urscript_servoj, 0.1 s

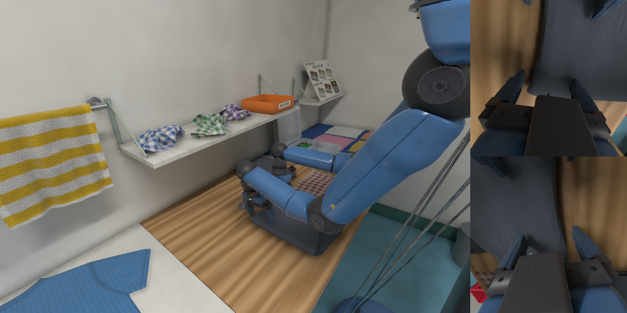R joints -15 21 76 14 -100 -72, 520 -45 814, -12 21 -97, 99 0 -12, 93. L joints -10 19 78 13 -102 -77, 521 84 814, -12 -21 -97, -99 0 12, 93. Torso joints 694. Base. Camera 86 669 1408, 63 -66 -41, -74 -67 -6
servoj([-0.2586, 0.3608, 1.3216, 0.2391, -1.7411, -1.2613]) # right
rq_move(4) # right
servoj([-0.1810, 0.3390, 1.3548, 0.2312, -1.7717, -1.3444]) # left
rq_move(2) # left
set_torso([0.694])
set_base([0.000, 0.000, 0.0000])

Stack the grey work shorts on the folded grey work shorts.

servoj([-0.2583, 0.3582, 1.3051, 0.2375, -1.7208, -1.2665]) # right
servoj([-0.1813, 0.3398, 1.3332, 0.2291, -1.7504, -1.3499]) # left
set_base([0.000, 0.000, -0.0001])
